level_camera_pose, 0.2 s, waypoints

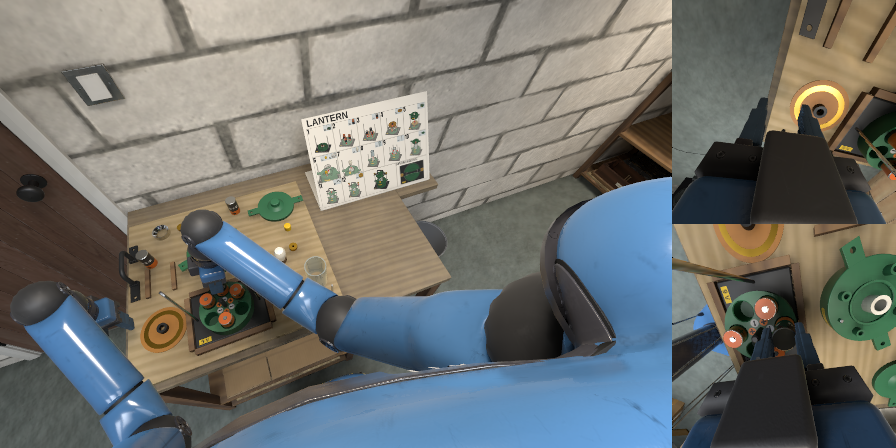R -301 697 294, -20 98 -8, -36 0 93, 32. L -521 723 187, -7 100 6, 89 3 45, 45. Base. Camera 815, 0 83 56, 100 0 0
R425674324480598492464500593032 L370681297493600506589503545045 B500500500

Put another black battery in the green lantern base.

R425677324480598493464500593027
